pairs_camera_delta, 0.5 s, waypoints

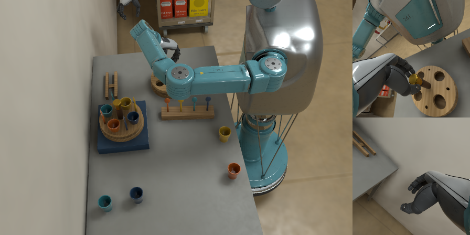R -218 -488 1631, 2 58 81, -98 17 -10, 44, tips 15 17 125, 21 76 126, 5 76 125. L -30 -237 1441, 1 59 81, -83 45 -32, 33, tips 15 -23 124, 22 -71 125, 4 -70 124. Base. Camera 1170, -2 -59 -81

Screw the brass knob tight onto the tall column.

R: position x=+0 y=+0 z=+0 grip=+1 thumb thumb_x=+0 thumb_y=+0 thumb_z=+0 index index_x=+0 index_y=+0 index_z=+0 middle middle_x=+0 middle_y=+0 middle_z=+1 | L: position x=+0 y=+0 z=+0 rotation rx=-0.4 ry=-33.4 rz=-46.5 grip=+3 thumb thumb_x=+0 thumb_y=+2 thumb_z=+0 index index_x=-1 index_y=-1 index_z=+0 middle middle_x=+0 middle_y=-2 middle_z=+1 | base forward=+0 left=+0 turn_left=+0.0
